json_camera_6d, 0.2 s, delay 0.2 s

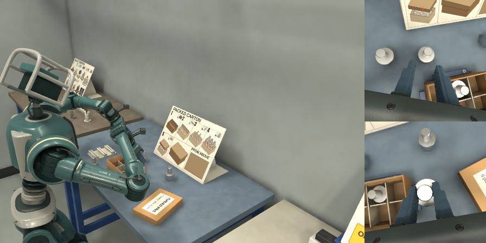R -193 179 1572, 39 66 64, 64 31 -70, 23. L -281 70 1794, 54 69 48, 27 39 -88, 29. Base. Camera 958, 1 -92 -40
{"right": {"position": [-0.193, 0.179, 1.572], "rotation": [0.668, -0.681, 0.300, 0.636, 0.314, -0.705], "gripper": 0.023}, "left": {"position": [-0.281, 0.070, 1.794], "rotation": [0.794, -0.608, -0.025, 0.274, 0.393, -0.878], "gripper": 0.029}, "base": [0.000, 0.000, 0.000]}

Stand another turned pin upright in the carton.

{"right": {"position": [-0.272, 0.164, 1.616], "rotation": [0.635, -0.696, 0.334, 0.680, 0.298, -0.670], "gripper": 0.013}, "left": {"position": [-0.281, 0.070, 1.793], "rotation": [0.793, -0.609, -0.025, 0.273, 0.392, -0.878], "gripper": 0.029}, "base": [0.000, 0.000, 0.000]}
